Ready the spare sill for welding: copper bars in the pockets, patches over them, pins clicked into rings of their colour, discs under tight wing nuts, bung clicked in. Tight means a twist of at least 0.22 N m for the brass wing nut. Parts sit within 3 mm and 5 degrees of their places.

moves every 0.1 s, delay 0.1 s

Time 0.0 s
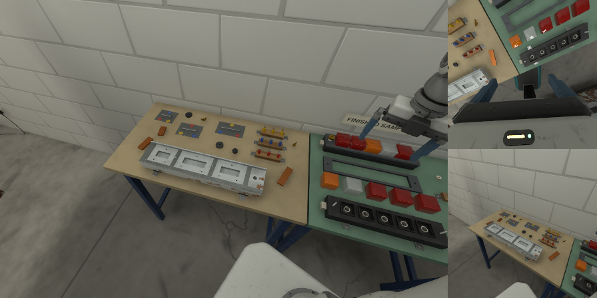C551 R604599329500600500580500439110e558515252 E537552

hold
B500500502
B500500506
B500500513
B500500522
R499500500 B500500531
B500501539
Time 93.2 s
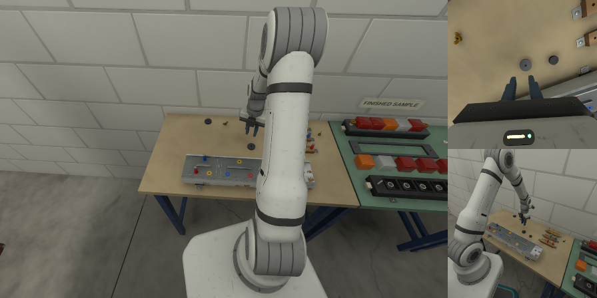C551 R531664402499600499591500458026e526536337 E485552

R547505528500509499500
R547505528500508499500
R547505528500508500500
R547505528501509500500
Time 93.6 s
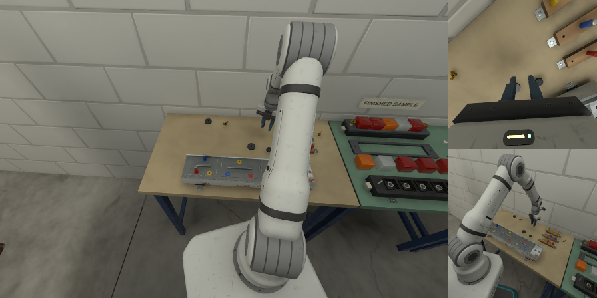C552 R550666413500600500585500447026e536544344 E485552

R548505528501509500500
R547505528500509499500
R546505527500508499500
R540505524500508500500
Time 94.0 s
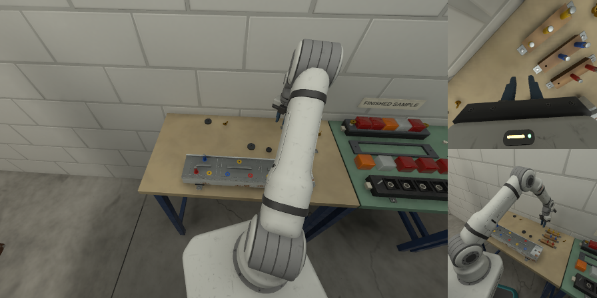C551 R570668425500600499577500437026e547555351 E485552

R534505520501508500500
R524506514
R514507509
R506505504
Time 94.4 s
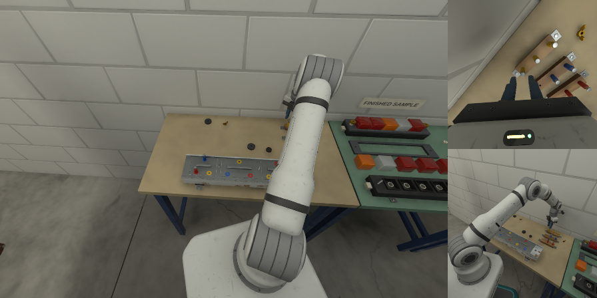C552 R582670432500600500572500430026e554566355 E485552

R502502501
hold
hold
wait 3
R500509499
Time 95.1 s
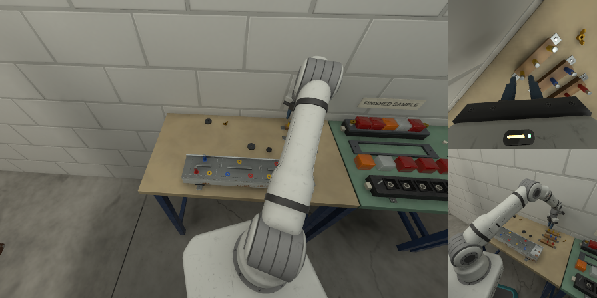C551 R584671433500600500572500431026e555568356 E485552

R500517499
R500520499
R500515500
R499510500
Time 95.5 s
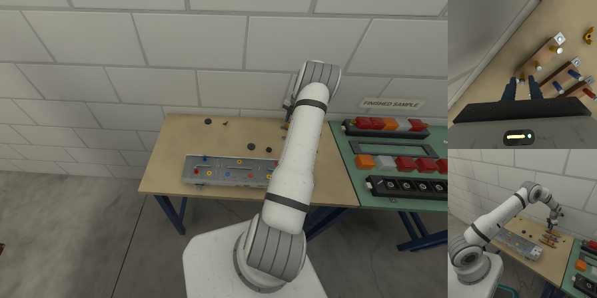C552 R584678433500600500572500431026e556570357 E485552

R500505500
R500502500
hold
R500500500500500500474
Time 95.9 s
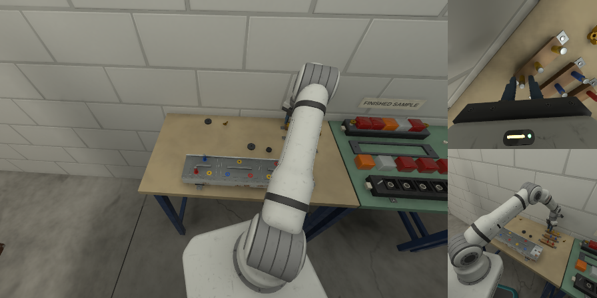C551 R584680433500600500572500431026e556572358 E485552

hold
hold
hold
hold
